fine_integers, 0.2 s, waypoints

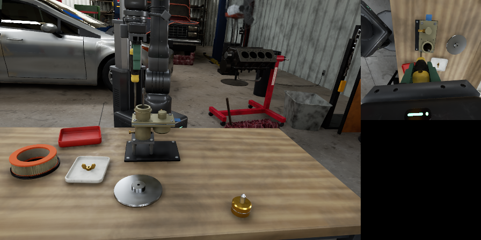R 281 -333 294, 0 0 -100, 81 -58 0, 32. Base. Camera 863 -846 439, -56 73 -39, 77 63 7
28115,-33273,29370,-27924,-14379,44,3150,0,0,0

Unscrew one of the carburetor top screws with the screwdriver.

28135,-33403,29440,-30585,-7068,39,2183,9,14,0
